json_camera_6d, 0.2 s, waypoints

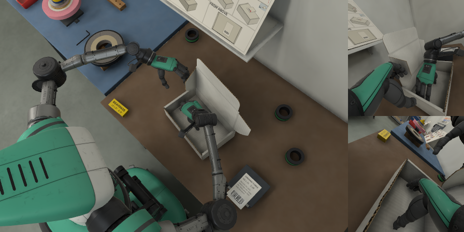R 69 10 1251, 11 33 94, -57 -75 34, 96, tips 15 -12 123, 21 106 124, 4 107 125, -13 107 122, -28 103 103. L 10 -131 1155, 39 69 61, -90 13 42, 70, tips 15 -4 125, 22 -88 125, 4 -89 125, -13 -90 121, -28 -92 108. Base. Camera 1183, -11 -37 -92
{"right": {"position": [0.069, 0.010, 1.251], "rotation": [-0.814, 0.571, -0.106, -0.570, -0.750, 0.336], "gripper": 0.096, "thumb": [0.015, -0.012, 0.123], "index": [0.021, 0.106, 0.124], "middle": [0.004, 0.107, 0.125], "ring": [-0.013, 0.107, 0.122], "little": [-0.028, 0.103, 0.103]}, "left": {"position": [0.010, -0.131, 1.155], "rotation": [-0.209, 0.711, -0.672, -0.897, 0.135, 0.421], "gripper": 0.070, "thumb": [0.015, -0.004, 0.125], "index": [0.022, -0.088, 0.125], "middle": [0.004, -0.089, 0.125], "ring": [-0.013, -0.090, 0.121], "little": [-0.028, -0.092, 0.108]}, "base": [0.000, 0.000, 0.000]}

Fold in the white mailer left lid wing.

{"right": {"position": [0.071, 0.017, 1.264], "rotation": [-0.817, 0.565, -0.119, -0.563, -0.735, 0.377], "gripper": 0.096, "thumb": [0.015, -0.011, 0.124], "index": [0.021, 0.106, 0.124], "middle": [0.001, 0.112, 0.126], "ring": [-0.013, 0.106, 0.122], "little": [-0.028, 0.104, 0.102]}, "left": {"position": [-0.008, -0.153, 1.170], "rotation": [-0.210, 0.709, -0.673, -0.897, 0.134, 0.421], "gripper": 0.071, "thumb": [0.015, -0.003, 0.124], "index": [0.021, -0.090, 0.125], "middle": [0.004, -0.089, 0.126], "ring": [-0.013, -0.090, 0.121], "little": [-0.027, -0.092, 0.108]}, "base": [0.000, 0.000, 0.000]}
